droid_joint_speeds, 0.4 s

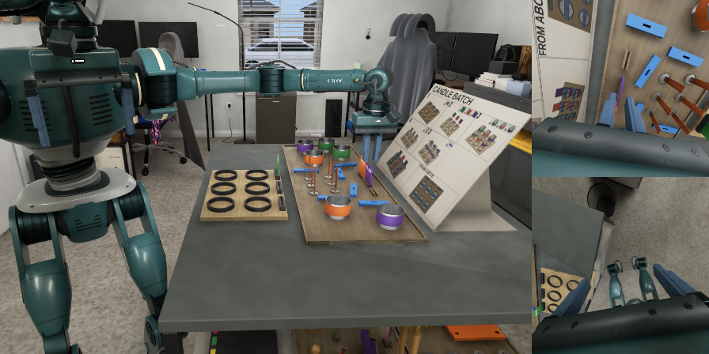R joints 120 13 -91 85 -61 97 -106, 416 1 275, 0 0 -100, 0 -100 0, 110. L joints 83 81 -77 53 -95 94 -58, 369 694 92, 0 1 -100, -50 -87 -1, 17. Torso joints 368. Base. Camera 1030 -64 430, -78 49 -38, 53 85 0

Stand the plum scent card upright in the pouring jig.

[0.00, 0.00, 0.00, 0.00, 0.00, 0.00, 0.00, 0.00, -0.16, -0.02, -0.05, -0.05, 0.13, -0.17, -0.03, 0.85, 0.000, 0.000, 0.000, 0.000]
